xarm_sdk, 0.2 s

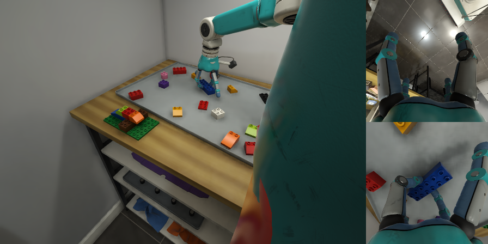R 388 -678 24, 5 -4 -100, 58 81 -1, 26, tips 0 -20 123, 94 0 110, 0 20 123, -92 0 112. L 99 518 185, 0 0 -100, 0 -100 0, 126, tips 0 73 123, 73 0 123, 0 -73 123, -73 0 123. Base. Head -58 40. Camera 121 -72 374, 41 -65 -64, -85 -53 0
right.set_servo_cartesian([388.2, -677.8, 23.6, -179.7, 3.8, 144.3])
right.set_gripper_position(176)
right.move_thumb(0.0, -19.9, 122.7)
right.move_index(94.2, 0.0, 109.9)
right.move_middle(0.0, 19.6, 123.0)
right.move_ring(-92.0, 0.0, 112.2)
left.set_servo_cartesian([98.9, 517.7, 185.4, -179.9, 0.0, 0.0])
left.set_gripper_position(850)
left.move_thumb(0.0, 72.7, 123.1)
left.move_index(72.8, 0.0, 123.1)
left.move_middle(0.0, -72.8, 123.1)
left.move_ring(-72.8, 0.0, 123.1)
base.move(0.0, 0.0, 0.0)
head.move(-57.9, 40.0)

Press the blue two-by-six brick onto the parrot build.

right.set_servo_cartesian([388.3, -677.8, 24.5, -179.7, 3.8, 144.3])
right.set_gripper_position(69)
right.move_thumb(0.0, 3.1, 108.7)
right.move_index(89.4, 0.0, 113.8)
right.move_middle(0.0, -13.4, 100.0)
right.move_ring(-87.8, 0.0, 115.4)
left.set_servo_cartesian([98.8, 517.8, 185.4, -179.9, 0.0, 0.0])
base.move(-0.1, 0.0, 0.0)
